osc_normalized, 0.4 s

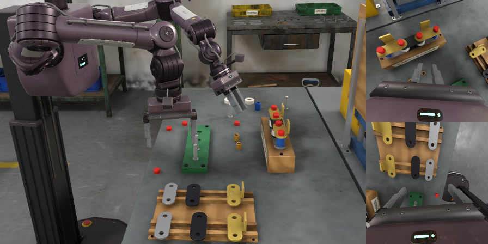R 504 -296 180, 0 0 -100, -95 -31 0, 110. L 667 2 161, 52 -22 -82, -38 -92 0, 24. Base. Camera 769 -1254 684, -21 89 -41, 98 22 -4

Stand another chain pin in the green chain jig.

[0.001, 0.008, 0.002, 0.000, 0.000, 0.000, -1.00, 0.003, 0.008, -0.001, 0.000, 0.000, 0.000, 0.57, 0.334, 0.260, -0.066]
